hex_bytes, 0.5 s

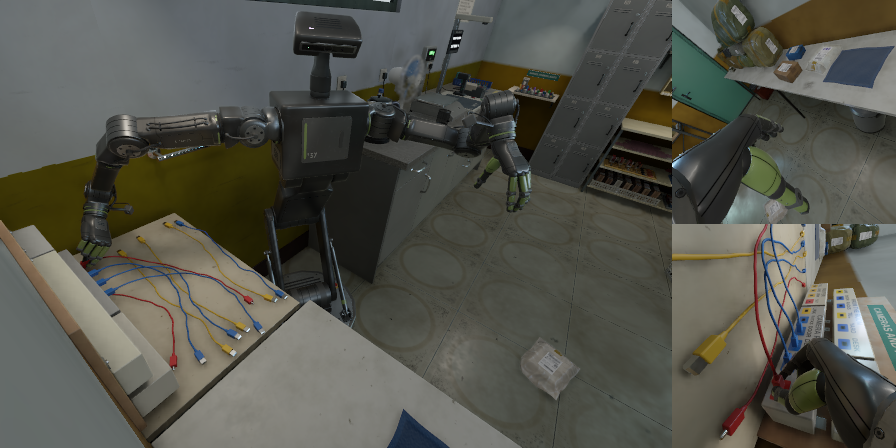R -698 707 675, -42 73 -55, 80 0 -60, 3, tips 17 34 124, 16 59 125, 6 45 63, -10 43 56, -22 42 51. L 447 372 679, 0 100 0, -39 0 92, 96, tips 15 12 123, 21 -106 124, 4 -106 125, -13 -107 122, -28 -104 102. Base. Camera 763, 5 59 80, 100 -9 0

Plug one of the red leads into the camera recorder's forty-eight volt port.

7FA7FC803800800800FFF8128C878B82F74477F8008008008008008008008008008017FF801800800800000800800800800800800800800800800800800800800800800800800
